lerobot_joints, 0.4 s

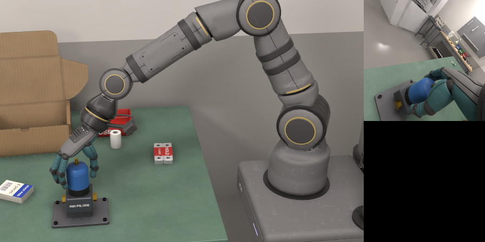R joints 25 20 27 104 13 26 -36, 544 37 93, -2 -1 -100, 92 40 -2, 51, tips 13 7 104, 20 71 105, 5 71 105. Torso joints 562. Base. Camera 461 1104 808, -11 -87 -48, -99 12 1
{"j1.pos": 25.0, "j2.pos": 20.4, "j3.pos": 26.7, "j4.pos": 103.8, "j5.pos": 12.9, "j6.pos": 25.6, "j7.pos": -35.9, "grip.pos": 64, "thumb_x.pos": 12.9, "thumb_y.pos": 7.1, "thumb_z.pos": 104.4, "index_x.pos": 20.2, "index_y.pos": 71.2, "index_z.pos": 105.4, "middle_x.pos": 5.3, "middle_y.pos": 70.8, "middle_z.pos": 105.0, "t1.pos": 562.3, "forward.pos": 0.0, "left.pos": 0.0, "turn_left.pos": 0.0}

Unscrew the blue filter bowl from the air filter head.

{"j1.pos": -22.3, "j2.pos": 17.5, "j3.pos": -14.9, "j4.pos": 105.7, "j5.pos": -28.1, "j6.pos": 27.8, "j7.pos": 51.4, "grip.pos": 63, "thumb_x.pos": 12.8, "thumb_y.pos": 7.0, "thumb_z.pos": 104.5, "index_x.pos": 20.3, "index_y.pos": 71.3, "index_z.pos": 105.5, "middle_x.pos": 5.3, "middle_y.pos": 70.4, "middle_z.pos": 104.8, "t1.pos": 562.3, "forward.pos": 0.0, "left.pos": -0.1, "turn_left.pos": 0.0}
